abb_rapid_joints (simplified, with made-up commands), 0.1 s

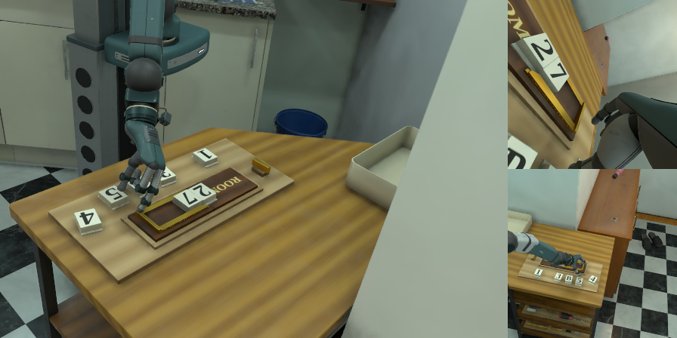R joints 56 39 100 -10 -39, 428 -553 65, -13 -49 -86, 90 -42 11, 46, tips 15 5 124, 15 89 125, 6 44 74. Torso joints 558. Camera 913 -1145 660, -32 77 -56, 88 46 14
MoveAbsJ [55.6,39.0,99.7,-10.0,-39.0], v10, fine, tool0;
g_MoveTo 46.4;
Set_thumb [14.9,4.9,124.5];
Set_index [14.8,88.9,125.4];
Set_middle [6.4,43.6,73.9];
Set_torso [558.3];

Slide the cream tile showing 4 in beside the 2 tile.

MoveAbsJ [59.5,41.5,96.5,-11.2,-39.8], v300, fine, tool0;
g_MoveTo 46.7;
Set_thumb [14.8,5.1,124.5];
Set_index [14.8,89.5,125.4];
Set_middle [6.4,43.6,73.3];
